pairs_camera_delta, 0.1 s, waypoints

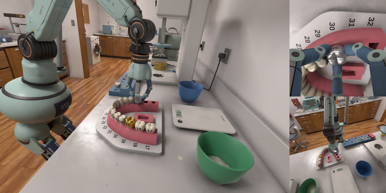R -26 7 582, -7 89 45, 83 30 -47, 24, tips 0 -21 146, 16 9 145, -18 9 145. Base. Camera 326, 7 -90 -43

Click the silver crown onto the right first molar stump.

position x=+1 y=-7 z=-3 rotation rx=+0.2 ry=+0.3 rz=+0.3 grip=-15 thumb thumb_x=+0 thumb_y=+24 thumb_z=-13 index index_x=-25 index_y=-16 index_z=-17 middle middle_x=+28 middle_y=-19 middle_z=-20 | base forward=+0 left=+0 turn_left=+0.0
